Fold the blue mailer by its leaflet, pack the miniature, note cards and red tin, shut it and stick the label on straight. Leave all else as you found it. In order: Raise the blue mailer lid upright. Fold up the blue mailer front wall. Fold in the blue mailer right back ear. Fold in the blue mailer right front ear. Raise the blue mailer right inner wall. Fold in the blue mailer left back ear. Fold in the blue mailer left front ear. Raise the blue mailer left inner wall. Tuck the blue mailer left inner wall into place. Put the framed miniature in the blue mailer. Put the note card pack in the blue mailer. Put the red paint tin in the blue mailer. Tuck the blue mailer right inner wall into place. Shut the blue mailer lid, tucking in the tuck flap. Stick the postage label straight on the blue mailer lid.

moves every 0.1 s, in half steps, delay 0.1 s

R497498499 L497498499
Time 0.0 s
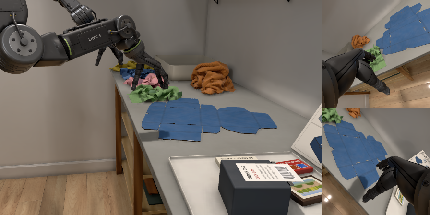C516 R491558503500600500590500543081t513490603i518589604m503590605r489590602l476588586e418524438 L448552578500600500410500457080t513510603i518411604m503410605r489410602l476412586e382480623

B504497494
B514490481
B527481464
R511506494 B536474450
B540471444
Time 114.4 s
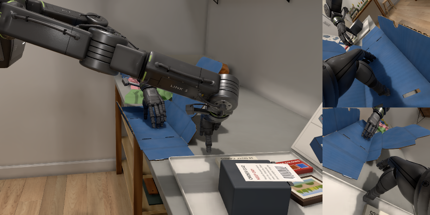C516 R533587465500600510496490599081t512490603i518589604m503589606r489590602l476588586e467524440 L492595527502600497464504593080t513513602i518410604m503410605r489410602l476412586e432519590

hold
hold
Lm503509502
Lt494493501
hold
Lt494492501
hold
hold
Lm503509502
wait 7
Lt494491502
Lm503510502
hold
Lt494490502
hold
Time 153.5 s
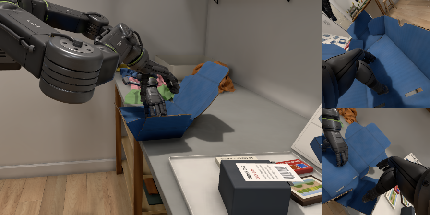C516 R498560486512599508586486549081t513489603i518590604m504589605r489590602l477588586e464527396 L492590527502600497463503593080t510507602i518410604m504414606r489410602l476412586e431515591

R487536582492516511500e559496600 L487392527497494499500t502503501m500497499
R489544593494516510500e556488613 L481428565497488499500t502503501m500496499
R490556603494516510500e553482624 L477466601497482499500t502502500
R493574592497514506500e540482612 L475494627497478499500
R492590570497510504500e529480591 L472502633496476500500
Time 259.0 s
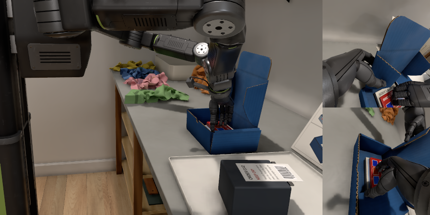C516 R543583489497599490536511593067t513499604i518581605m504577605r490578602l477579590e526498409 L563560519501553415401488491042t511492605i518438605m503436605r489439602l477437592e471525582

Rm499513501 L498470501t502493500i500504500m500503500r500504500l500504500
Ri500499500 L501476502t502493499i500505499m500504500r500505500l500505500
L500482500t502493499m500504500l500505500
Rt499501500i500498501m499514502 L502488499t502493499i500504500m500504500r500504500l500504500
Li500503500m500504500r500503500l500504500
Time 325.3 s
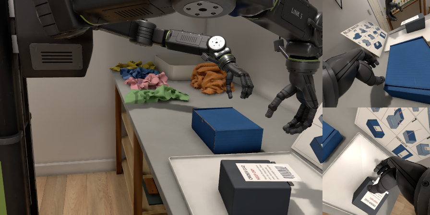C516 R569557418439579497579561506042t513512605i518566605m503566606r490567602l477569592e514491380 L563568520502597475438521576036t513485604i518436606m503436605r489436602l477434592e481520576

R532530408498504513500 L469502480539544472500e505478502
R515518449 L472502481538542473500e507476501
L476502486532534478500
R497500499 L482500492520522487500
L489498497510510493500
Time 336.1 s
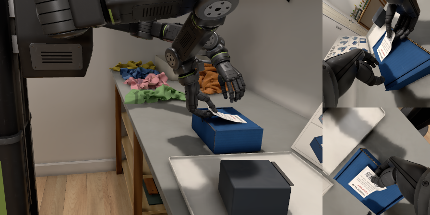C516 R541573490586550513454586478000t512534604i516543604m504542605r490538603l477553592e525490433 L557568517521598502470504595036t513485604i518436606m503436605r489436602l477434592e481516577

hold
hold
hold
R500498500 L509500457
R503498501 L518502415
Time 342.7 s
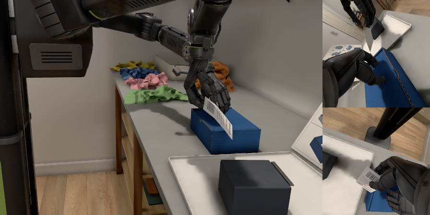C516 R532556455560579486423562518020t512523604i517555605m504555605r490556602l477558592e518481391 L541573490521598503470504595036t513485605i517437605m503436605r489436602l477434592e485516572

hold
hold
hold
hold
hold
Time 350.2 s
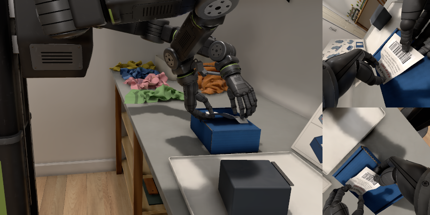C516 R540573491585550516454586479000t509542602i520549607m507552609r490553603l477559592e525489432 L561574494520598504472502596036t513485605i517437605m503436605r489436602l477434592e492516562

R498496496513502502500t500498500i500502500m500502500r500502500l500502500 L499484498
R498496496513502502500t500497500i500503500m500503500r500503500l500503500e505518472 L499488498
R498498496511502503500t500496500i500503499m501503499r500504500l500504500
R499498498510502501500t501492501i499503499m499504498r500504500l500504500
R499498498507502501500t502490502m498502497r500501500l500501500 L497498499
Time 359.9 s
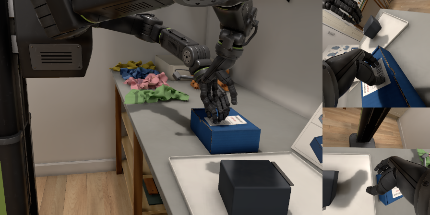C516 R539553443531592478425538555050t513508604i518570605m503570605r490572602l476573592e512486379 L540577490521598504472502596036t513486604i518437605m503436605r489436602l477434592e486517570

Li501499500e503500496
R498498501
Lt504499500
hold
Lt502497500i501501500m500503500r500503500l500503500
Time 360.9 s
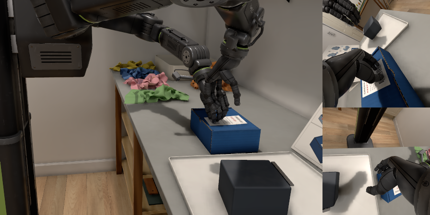C516 R539553443530593478426537556050t513508604i518570605m503570605r490572602l476573592e512485379 L540577489521598503472503596019t513475604i517440606m503446605r489445602l477444592e486516570

Lt500498500i501507499
Lt500496499
Lt501488496i501511497m500504498
Lt502482494i500516496m500506498
Lt502484494i500516496
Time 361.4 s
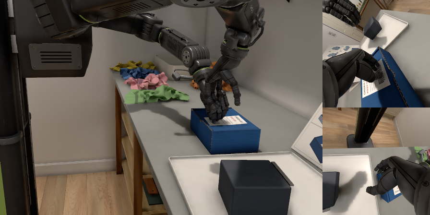C516 R539553443530593478426537556050t513508604i518570605m503570605r490572602l476573592e512485379 L540577489521598503472503596003t513464601i517446605m503451604r489448602l477446592e486516570

Li500511497
Lt499514505i501497502m500495502
hold
L498508505
L500508504i501496502
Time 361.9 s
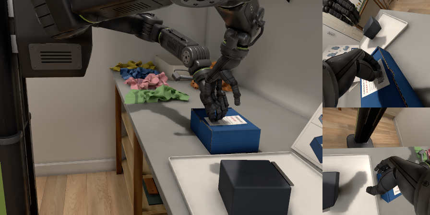C516 R539553443530593478426537556050t513508604i518570605m503570605r490572602l476573592e512485379 L540578489520598504472502596007t513470604i518450605m503449605r489448602l477446592e486516570

L506508503
L523508506t499504501i500496502
L541508509t499504501i500495502
L557508513
L559508513i500494501
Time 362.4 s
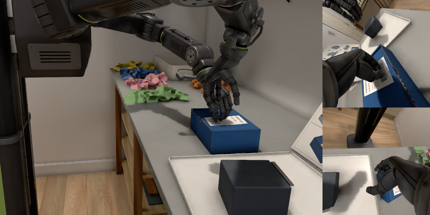C516 R539553443530593478426538556050t513508604i518570605m503570605r490572602l476573592e512485379 L545577490520598504472502596011t513473605i518450605m503448605r489448602l477446592e488516568

L556510511
L549510510i500493501
L543510509
L543510509t497502500
L545512508i499495501
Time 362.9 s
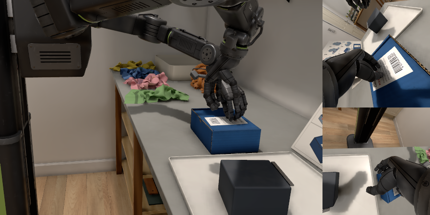C516 R539553443530593478426538556050t513508604i518570605m503570605r490572602l476573592e512485379 L556577492520598504472501596012t515473605i518449605m503448605r489448602l477446592e491517563

L542508507t496502500
L531492506
L519476506i500494502e510484493
L508474502t499500500
L498480501t501499500i501502500
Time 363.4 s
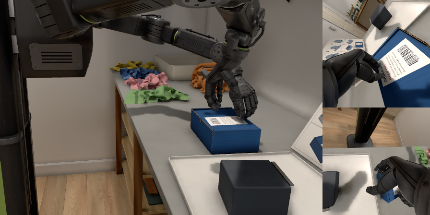C516 R540554443530593478426537556050t513508604i518570605m503570605r490572602l476573592e512485379 L563574493520598504472501596016t511474604i517443607m503448605r489448602l477446592e493516560

Li500505499
hold
hold
hold
hold
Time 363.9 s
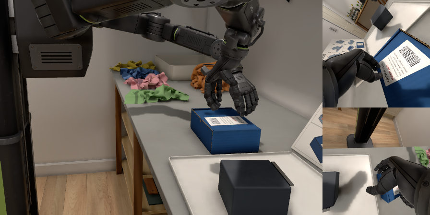C516 R539553443530593478426537556050t513508604i518570605m503570605r490572602l476573592e512485379 L562573493520598504472501596013t512473604i517448606m503448605r489448602l477446592e493516560

hold
L496500502
hold
L496500502
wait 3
L489472538t501505500i500495500m500495500r500495500l500495500
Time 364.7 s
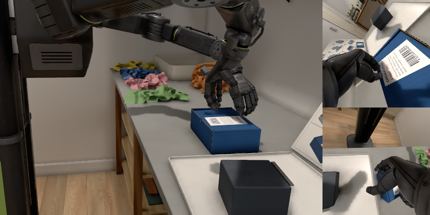C516 R539553443530593478426537556050t513508604i518570605m503570605r490572602l476573592e512485379 L562574493520598504472501596012t512473604i517448606m503448605r489448602l477446592e493516561

L478446573t501511500i500489500m500489500r500489500l500490500
L469430603t500516500i500484500m500485500r500484500l501487500
L463434609t500518500i500483500m500484500r501487501l499483500
L454450613t500518500i500482500m500482500r501485501l500483498e438478574
L446470615t500514500m500486500r500486500l500487497e425480577
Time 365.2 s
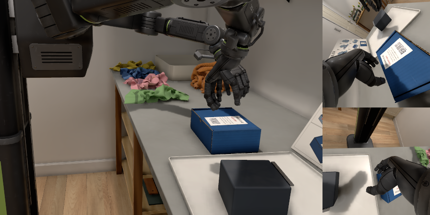C516 R539553443530593478426537556050t513508604i518570605m503570605r490572602l476573592e512485379 L556561513521598504472502596053t513494605i517427606m503428606r490430603l476425592e482510576

L441482618
L438486617i500497499
L441486614
L446488602
L460492574
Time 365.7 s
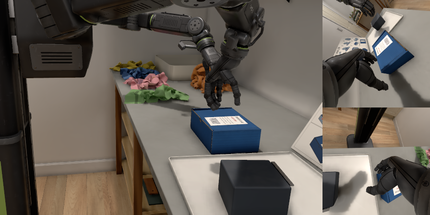C516 R539553443530593478426537556050t513508604i518570605m503570605r490572602l476573592e512486379 L544558538521598504472502596070t512502605i517419605m503420606r489419602l477419589e464509591

L476496545
hold
hold
L497498499
hold
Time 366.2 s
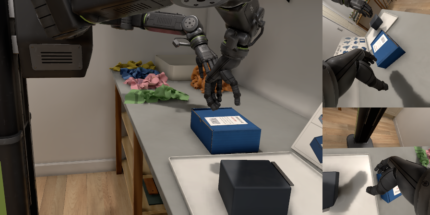C516 R539553443530593478426537556050t513508604i518570605m503570605r490572602l476573592e512486379 L541557544520598504472502596070t512502605i517419605m503420606r489419602l477419589e460509593

hold
hold
hold
hold
hold
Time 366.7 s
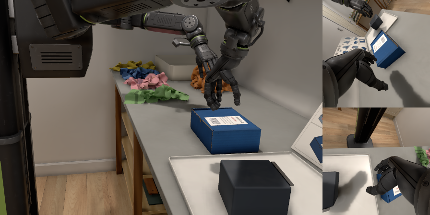C516 R539553443530593478426537556050t513508604i518570605m503570605r490572602l476573592e512486379 L541557544520598504472501596070t512502605i517419605m503420606r489419602l477419589e460509593

hold
hold
hold
hold
hold
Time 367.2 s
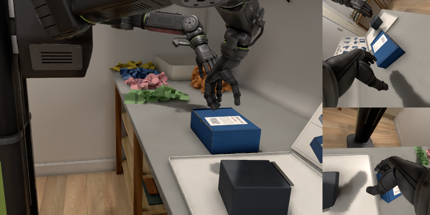C516 R539553443530593478426537556050t513508604i518570605m503570605r490572602l476573592e512486379 L541557544520598504472501596070t512502605i517419605m503420606r489419602l477419589e460509593

done
